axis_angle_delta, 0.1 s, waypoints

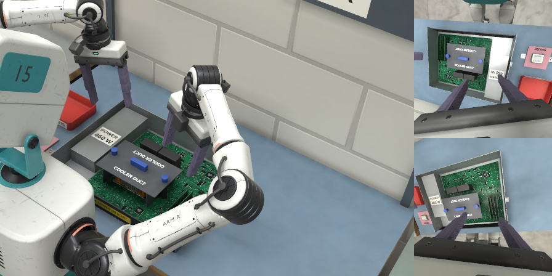R 408 -163 189, -1 20 -98, -29 -94 -19, 94. L 460 102 193, 1 -20 -98, -30 93 -20, 88. Base. Camera -529 -819 1265, 64 40 -66, 58 -81 7

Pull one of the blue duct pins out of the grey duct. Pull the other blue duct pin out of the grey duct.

right position: 0.1 0.4 -0.5; rotation: 0.58 0.23 -0.78 6.3; gripper: 8.7
left position: -0.3 -0.3 -0.6; rotation: -0.59 0.24 0.78 6.3; gripper: 5.6
base: 0.0 0.0 0.0
